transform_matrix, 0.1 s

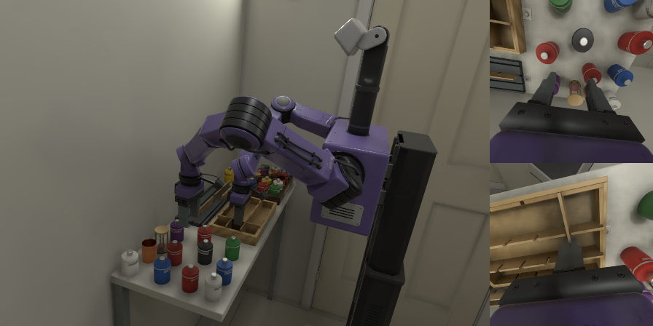R 392 20 37, 0 0 -100, -3 100 0, 3. L 487 219 123, 0 0 -100, 0 100 0, 57. Base. Camera 38 1038 677, 31 -88 -36, -93 -36 9
right matrix: -1.000 -0.025 0.000 0.392 -0.025 1.000 0.000 0.020 0.000 0.000 -1.000 0.037; gripper: 0.003
left matrix: -1.000 -0.001 0.000 0.487 -0.001 1.000 0.000 0.219 0.000 0.000 -1.000 0.123; gripper: 0.057
base: 0.000 0.000 0.000

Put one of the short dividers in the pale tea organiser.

right matrix: -1.000 -0.025 0.000 0.393 -0.025 1.000 -0.001 0.020 0.000 -0.001 -1.000 0.037; gripper: 0.024
left matrix: -1.000 0.000 0.000 0.488 0.000 1.000 0.000 0.219 0.000 0.000 -1.000 0.123
